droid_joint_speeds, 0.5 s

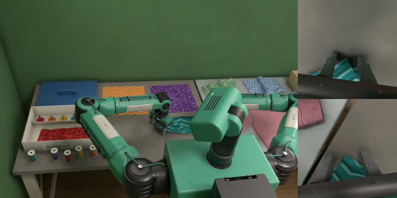R joints 91 43 -103 115 85 -78 32, 506 -166 12, 1 0 -100, -65 76 0, 54. L joints 89 29 -100 105 86 -80 27, 541 81 12, 0 0 -100, 75 66 0, 41. Torso joints 536. Base. Camera -476 341 1136, 74 -14 -66, -14 -99 5

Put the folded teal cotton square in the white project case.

[0.00, 0.00, 0.00, 0.00, 0.00, 0.00, 0.00, 0.71, 0.00, -0.01, 0.00, -0.01, 0.01, 0.00, 0.00, 0.71, 0.000, 0.000, 0.000, 0.000]
